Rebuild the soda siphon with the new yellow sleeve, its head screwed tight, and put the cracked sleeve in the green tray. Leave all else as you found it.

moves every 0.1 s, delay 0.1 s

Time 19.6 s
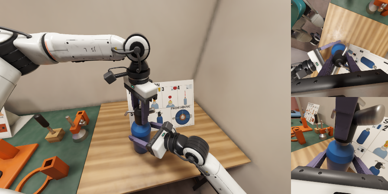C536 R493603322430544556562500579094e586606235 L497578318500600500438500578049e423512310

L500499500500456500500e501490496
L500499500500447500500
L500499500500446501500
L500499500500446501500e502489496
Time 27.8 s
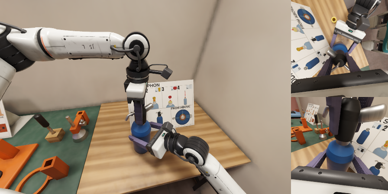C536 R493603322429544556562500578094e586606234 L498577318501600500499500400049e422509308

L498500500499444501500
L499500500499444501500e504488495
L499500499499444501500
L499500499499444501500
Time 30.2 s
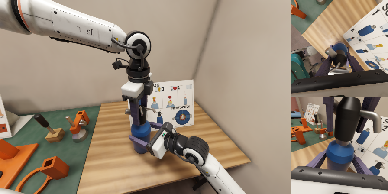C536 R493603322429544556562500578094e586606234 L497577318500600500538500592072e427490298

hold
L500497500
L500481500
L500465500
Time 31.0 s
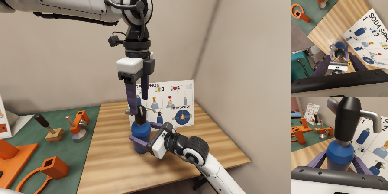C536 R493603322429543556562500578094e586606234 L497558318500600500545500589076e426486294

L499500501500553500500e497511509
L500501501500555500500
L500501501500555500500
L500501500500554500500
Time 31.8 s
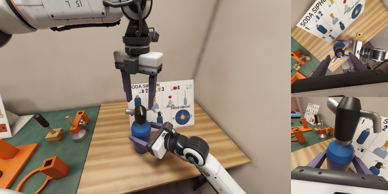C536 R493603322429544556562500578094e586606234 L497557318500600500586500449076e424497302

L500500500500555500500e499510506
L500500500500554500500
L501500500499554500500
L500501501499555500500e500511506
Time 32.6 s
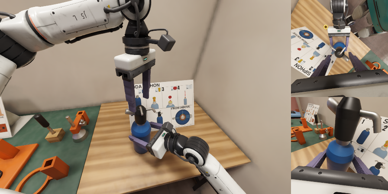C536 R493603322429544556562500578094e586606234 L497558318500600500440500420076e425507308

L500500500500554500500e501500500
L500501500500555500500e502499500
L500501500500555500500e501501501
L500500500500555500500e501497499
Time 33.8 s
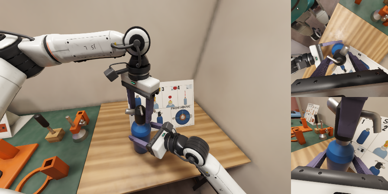C536 R493603322429544556562500578094e586606234 L497576318500600499425500566076e423515311

L501501500500500500460
L501499500500500500460
L500499500500500500490
L500499500500496500490
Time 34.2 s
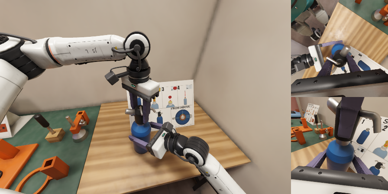C536 R493603322429543556562500578094e586606234 L497577318500600499425500566049e423516311

L500499501500476500490
L500499501500455500500
L500499501500446500500e499489496
L499499501500444501500
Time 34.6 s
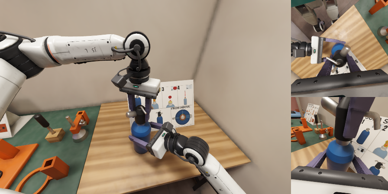C536 R493603322429543556562500578094e586606234 L497577318500600499403500525049e423515311

L499499501500444501500
L499499500500444501500e501490496
L499499500500444501500
L499499500500444501500
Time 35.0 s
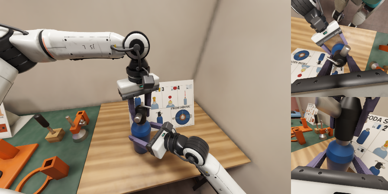C536 R493603322429544556562500578094e586606234 L497576318501600499418500443049e422511309

L499499500500444501500e502487495
L499499500500444501500
L499499500500444501500
L498499500499444501500e503486493
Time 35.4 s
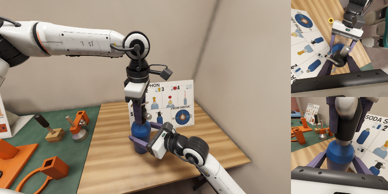C536 R493604322429543556562500578094e586606234 L498577318501600500489500401049e423506307

L498499500499444501500
L499500499499444501500
L499500499499444501500
L499500499499444501500e505485492
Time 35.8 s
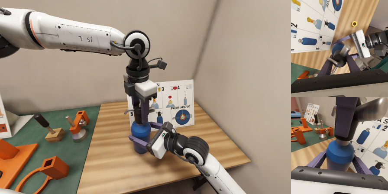C536 R493603322429543556562500578094e586606234 L497576318500600500568500426049e424500304

L499499499499444501500
L499499499499444501500
L499499499499444501500
L499499499499444501500e507483489
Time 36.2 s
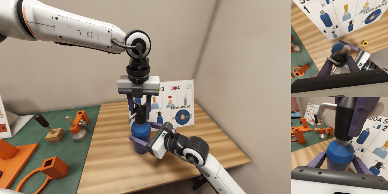C536 R493603322429543556562500578094e586606234 L497576318500600500600500503049e426494301

L499500499499444501500
L499500499499448501500
L499500499499467501500
hold
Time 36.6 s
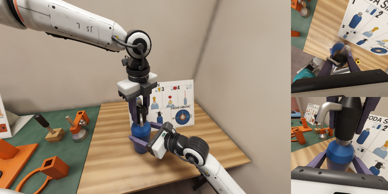C536 R493603322429543556562500578094e586606234 L497576318500600500568500573049e429488296

hold
hold
L500500500499500500527
hold
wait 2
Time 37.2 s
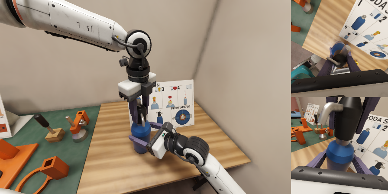C536 R493603322429543556562500578094e586606234 L497576318500600500565500576057e429487295

L500500500
hold
L500490500
L500472500
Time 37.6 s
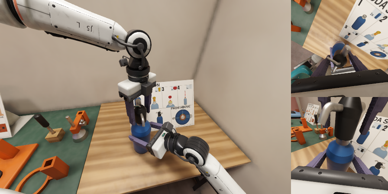C536 R493603322429543556562500578094e586606234 L497576318500600499565501576076e429487296

L500460500
L500457501
L501468501500513501500
L500485500500537501500
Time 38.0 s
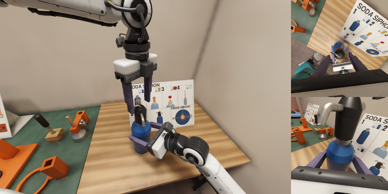C536 R493603322429543556562500578094e586606234 L497559319500600500567500574076e427484292

L500498500500553500500e496511510
L500501501500557499500
L500501500500557500500
L500501500500557500500
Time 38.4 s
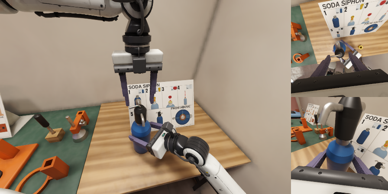C536 R493603322429543556562500578094e586606234 L497557318500600500600500505076e426488295

L500500500499557500500e498513510
L500500500499557500500
L500500501500558499500
L500501500500558499500e498513508
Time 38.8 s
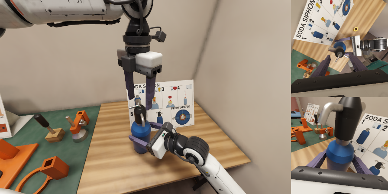C536 R493603322429543556562500578094e586606234 L497557318500600499568500427076e425494300

L500501500500557500500
L501500500500557500500
L501500500499557500500
L500500500500557500500e501510506
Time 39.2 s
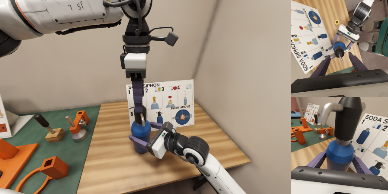C536 R493603322429543556562500578094e586606234 L497557318500600500487500401076e424500304

L500500501500557500500
L500500500500557500500
L500501500499557500500e501510506
L500501500499558500500
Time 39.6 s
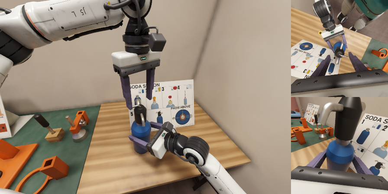C536 R493603322429543556562500578094e586606234 L497557318500600500416500446076e425505307

L500500501500558500500
L500500500500557500500e500501500
L500510500500544500500
L500528500500521500500
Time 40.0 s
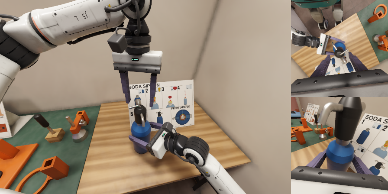C536 R493603322429543556562500578094e586606234 L497557318500600500404500528076e425508309

L500541500e494516505
L500543500e495515504
L500532500500500500460
L500515500500500500460
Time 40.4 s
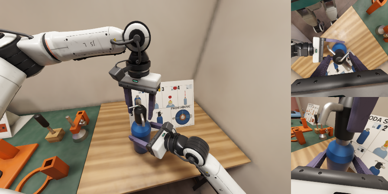C536 R493603322429543556562500578094e586606234 L497574318499600499408500538076e423514311

L500503500500500500460
hold
hold
L500500500500499500460
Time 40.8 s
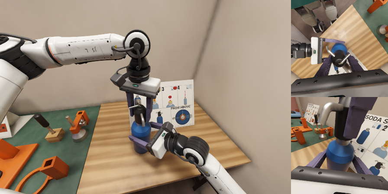C536 R493603322429543556562500578094e586606234 L497576318500600499408500539049e423516311

L500500500500499500490
L500500500500500500490
L500500501500487500490
L500500501500464500500
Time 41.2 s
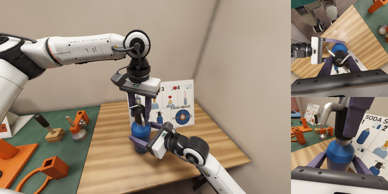C536 R493603322429543556562500578094e586606234 L497576318500600499407500536049e423516311

L499500501500449500500e499491497
L499500501500444500500
L499500500500443501500
L499500500500443501500e501489496
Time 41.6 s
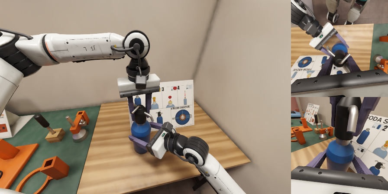C536 R492604322429544556562500578094e586606234 L497576318500600499408500461049e423514310

L499500500500443501500
L499500500500443501500
L499500500500444501500e502488495
L499500500500444501500
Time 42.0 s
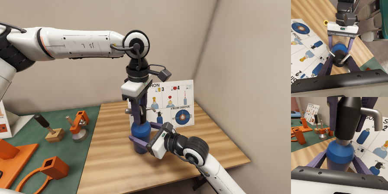C536 R493603322429543556562500578094e586606234 L497576318501600500481500402049e423508308

L499500500500443501500
L499500500499443501500e503487494
L499500500499443501500
L499500500499443501500
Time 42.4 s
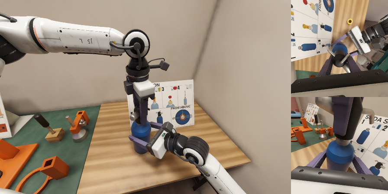C536 R493603322429543556562500578094e586606234 L497576318501600500554500416049e423504306

L499500500499444501500
L499500499499444501500e505485493
L499500499499443501500
L499500499499443501500
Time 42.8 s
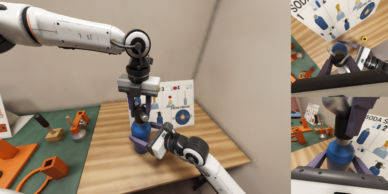C536 R493604322429543556562500578094e586606234 L497576318500600500600500497049e425497302

L499500500499444501500
L499500500499444501500e507484490
L499500500499443501500
L500500499500443501500
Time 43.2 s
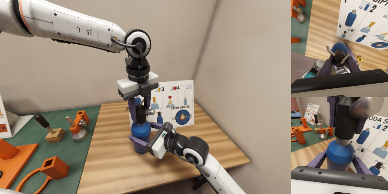C536 R493604322429543556562500578094e586606234 L497576318500600500575500566049e426492299

L499499500500456501500
L500497500500479501500
L500496500
hold
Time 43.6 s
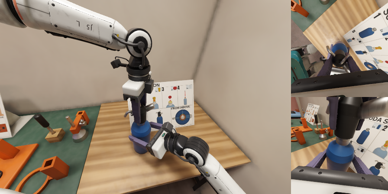C536 R493603322429543556562500578094e586606234 L497575318499600500532500595049e429487296

hold
hold
L500487500
R500503500499500500532 L498474500500502499500
L489468500500511499500
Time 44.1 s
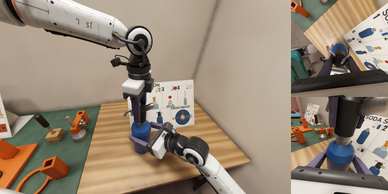C536 R493603322429543556562500578094e586606234 L497573318499600500532500595049e429486295

L476471501500522500500
R500502500500500500500 L460491502500531500500
R500500500 L450514502500537500500
L448531502499539500500e453530497
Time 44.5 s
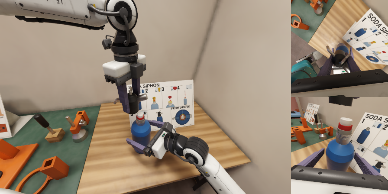C536 R493604322429544556562500578126e586606234 L487562319500600500559499580049e416488292

L453540502500538501500
L461547501500537501500e463542500
R501499499 L466551501500536501500e468545501
R508495494 L471554501500534500500e474545500
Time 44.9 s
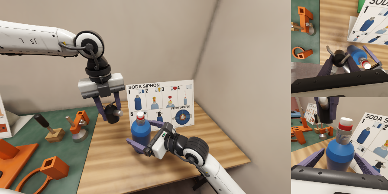C536 R493604322429544556562500578126e586606234 L466579319500600500594500534049e397504291

R517490487 L477556501500532500500e478539498
R526485480 L483558501501530500500e487537500
R531479475500499499460 L489559501501528500500
R527469476499492498460 L494556500500525500500
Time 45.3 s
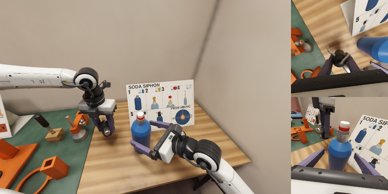C536 R500600317430544556562500578126e593605230 L455604320500600499599500486049e388522291

R520459481497487497460 L498549500500521499500e502522507
R507453492495490494500 L500539500501513499500e503519506
R494451503494495491460 L500527500501505499500e503512504
R488456511493502489473 L500514501
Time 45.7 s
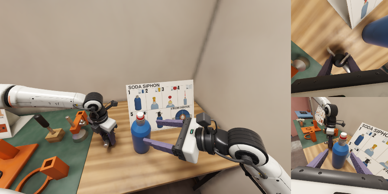C536 R508583309426550545552500585086e604594238 L454627320500600499590500456049e388532294

R487463513492508488500 L500506501
R490473511493510489500
R493483508495508492500
R496492505
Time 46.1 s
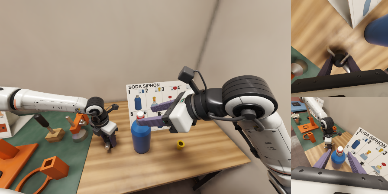C536 R503567314439566544559500581059e595575265 L454630320500600500589500455049e389533295

R498497502500501499500
R500500500
hold
hold
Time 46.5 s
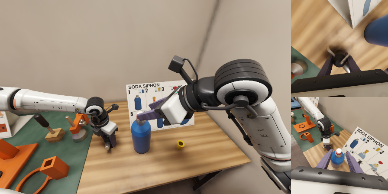C536 R502565315444569545562499579059e592571269 L454630320500600500589500455049e389533295

hold
R493508505499500501500
R487516510
R486517511
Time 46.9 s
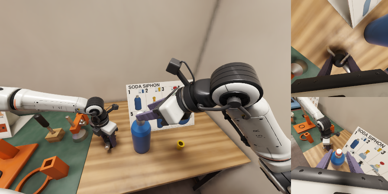C536 R500567316443569544562501579059e591572269 L454630320500600500589500455049e389533295

R488514509
R492508505
R497504502
hold
